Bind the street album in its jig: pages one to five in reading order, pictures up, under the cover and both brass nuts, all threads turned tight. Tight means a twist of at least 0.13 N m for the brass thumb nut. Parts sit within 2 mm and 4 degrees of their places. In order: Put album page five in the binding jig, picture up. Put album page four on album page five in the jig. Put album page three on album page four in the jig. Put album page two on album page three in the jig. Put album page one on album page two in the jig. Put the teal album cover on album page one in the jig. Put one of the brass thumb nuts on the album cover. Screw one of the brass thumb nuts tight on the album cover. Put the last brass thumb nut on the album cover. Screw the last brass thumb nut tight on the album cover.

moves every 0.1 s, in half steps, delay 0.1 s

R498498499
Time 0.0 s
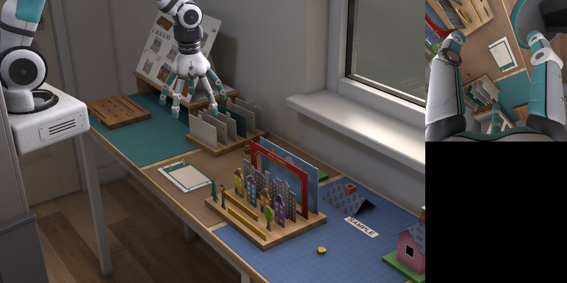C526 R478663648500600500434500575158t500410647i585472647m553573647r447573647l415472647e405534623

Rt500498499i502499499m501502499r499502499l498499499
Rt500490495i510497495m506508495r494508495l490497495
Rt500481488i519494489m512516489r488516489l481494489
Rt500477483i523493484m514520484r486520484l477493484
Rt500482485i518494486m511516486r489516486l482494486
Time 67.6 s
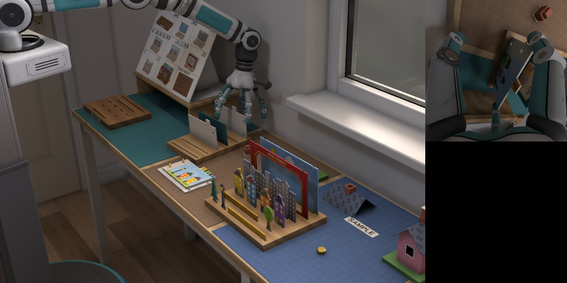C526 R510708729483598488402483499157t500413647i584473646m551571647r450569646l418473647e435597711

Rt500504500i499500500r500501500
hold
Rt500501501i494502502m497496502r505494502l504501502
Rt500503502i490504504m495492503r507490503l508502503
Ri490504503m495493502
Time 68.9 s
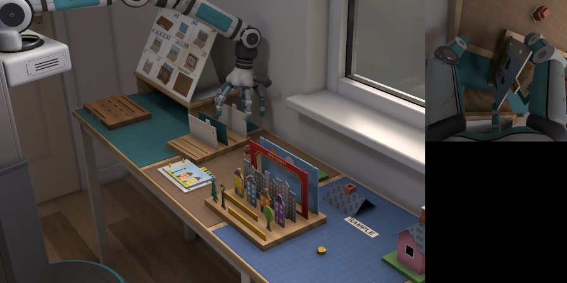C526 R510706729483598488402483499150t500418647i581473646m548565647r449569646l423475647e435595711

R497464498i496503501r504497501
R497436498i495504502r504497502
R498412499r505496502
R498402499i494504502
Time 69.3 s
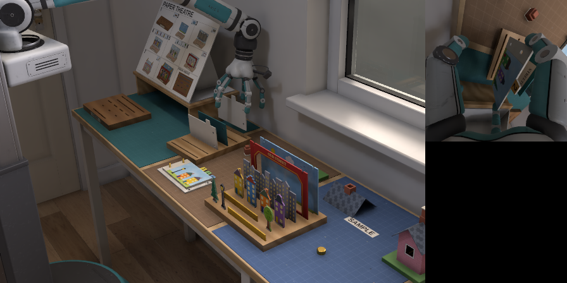C526 R510693729483598488401483499151t500417647i581474646m548566647r449569646l421475646e434584711

R498402499r506495502
R498402499i493504502
R493408493500506500500r506494502
R471430463499536502500i492504502r507494502
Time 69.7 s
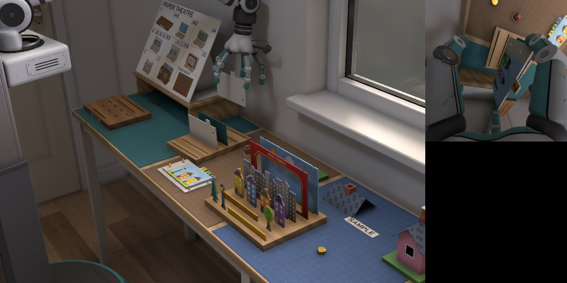C526 R510672728483598488401483501151t500417647i581474646m548567647r450569646l421475646e430570709

R447456429500566504500
R434478409500580504500i491504503r507493503
R431490403501584503500
R429498402500584504500i491505503r508493503
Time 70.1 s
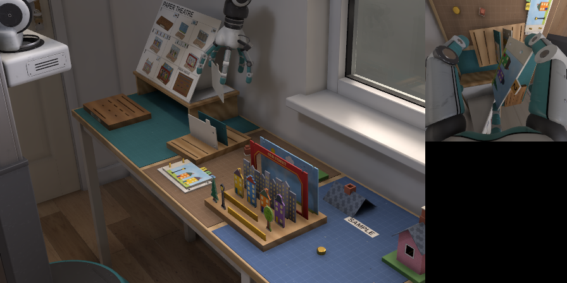C526 R499667713478597497414482547151t500417647i581473646m548567647r450569646l421475646e426557701

R428498403500582504500r508492503
R427498405500580504500i490506503
R427496402501582503500r509492503
R427498402501582503500i489506503r509492503
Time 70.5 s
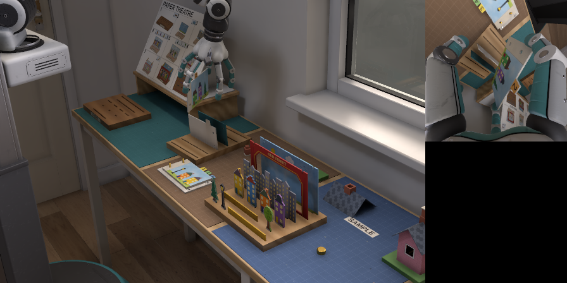C526 R483667692479597512459480589150t500417647i581473646m548567647r450568646l421475646e418543687

R428498403502582504500r509491503
R427498405502580504500i489507503r510491503
R427498405503580502500i488507503
R426498404502582501500
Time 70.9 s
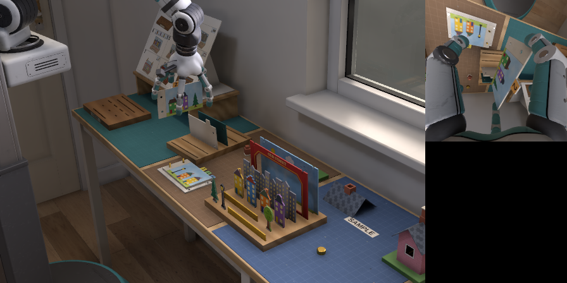C526 R468667671489596525520477595150t500417647i581473646m548567647r450568646l421475646e407534674

R426498404502582501500r511490503
R426502407502580501500i487508503
R427510409502580501500
R433532415503582499500
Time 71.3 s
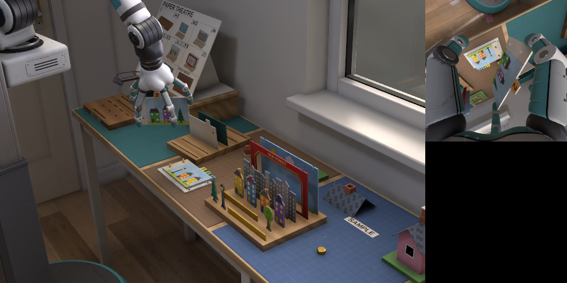C526 R450668648509595529578475558150t500417647i580473646m548567647r450568646l421475646e392527661

R441556428503580499500i486508504r512489503
R461572450501572498500i486509504
R476578471500564500500
R479586480500552500500i485509504r512489503
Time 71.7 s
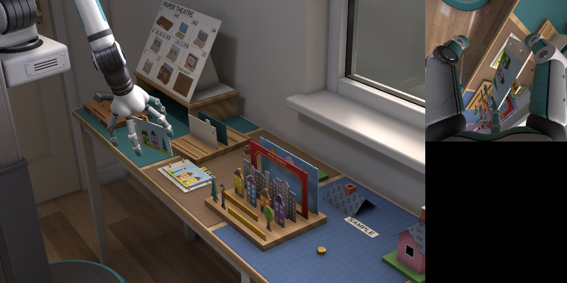C526 R441682635524595522596474506150t500417647i581473646m548567647r450568646l421475646e393531650

R483600482500532500500r513489503
R486604484500514500500i484509503
R495596492i484510503
R502584501r513488503
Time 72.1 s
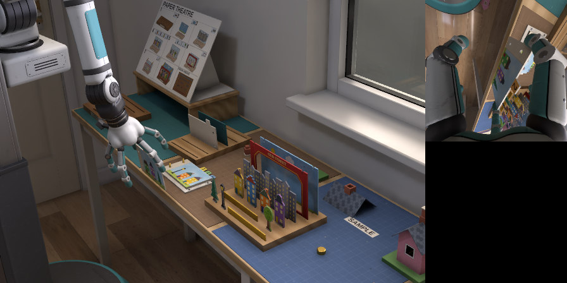C526 R439705632527594518596474491150t500417647i580474646m548567647r450568646l421475646e402547638

R506574506i484510503
R513560510r514487504
R524532518498500499500i483510504r515487504
R533508523499500497500
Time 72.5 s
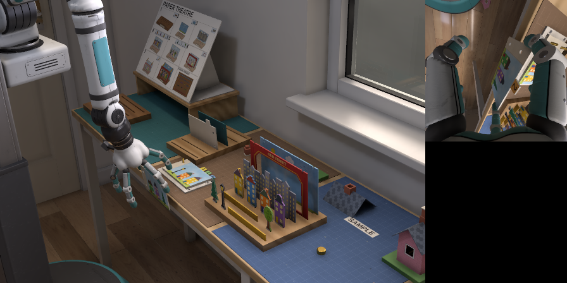C526 R442718634527594518596474492150t500417647i580474646m548567647r450568646l421475646e410559635

R533500526501500494500
R533504523507500488500r516486504
R528512520512500481500i483511503
R524518515516500475500
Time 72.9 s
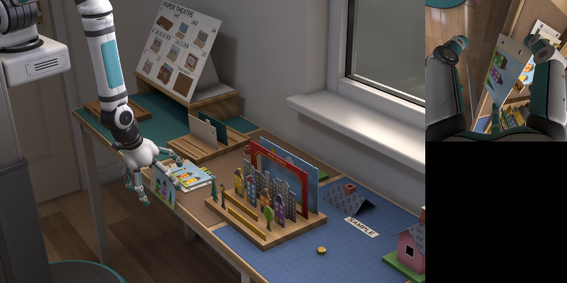C526 R449719638533592521594468490150t500417647i580474646m548567647r450568646l421475646e412560637

R522522514519500469500i482511503r516486504
R519524514520500468500r517486504
R517528515520500468500
R513526510517500473500
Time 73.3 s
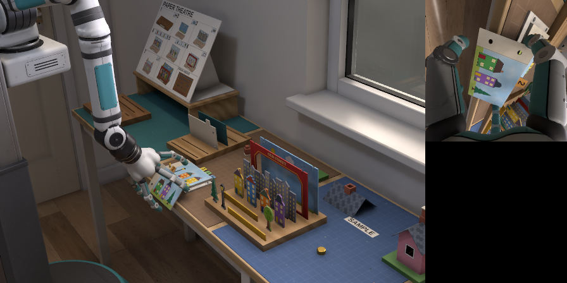C526 R455725642555576535584448484150t500417647i579474646m548567647r450568646l421475646e412576628

R507516507507500488500
R504500505495500508500r518485504
R504484505481500531500i482512504
R505474508473500542500r518484504
